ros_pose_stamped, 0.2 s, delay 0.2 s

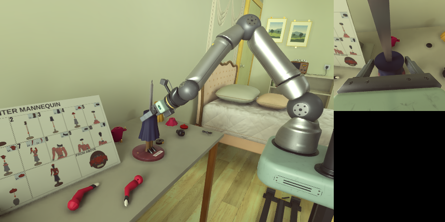R 602 198 185, 77 1 -64, 1 -100 0, 88. Base. Camera 76 945 487, 49 -82 -29, -85 -53 7
pose: {position: {x: 0.6025, y: 0.1981, z: 0.1846}, orientation: {x: -0.905, y: -0.006, z: -0.426, w: 0.001}}
gripper: {position: 0.0880}
base: {forward: 0.0000, left: 0.0000, turn_left: 0.000}

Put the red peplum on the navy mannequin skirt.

pose: {position: {x: 0.5591, y: 0.1690, z: 0.2190}, orientation: {x: -0.909, y: -0.007, z: -0.415, w: 0.020}}
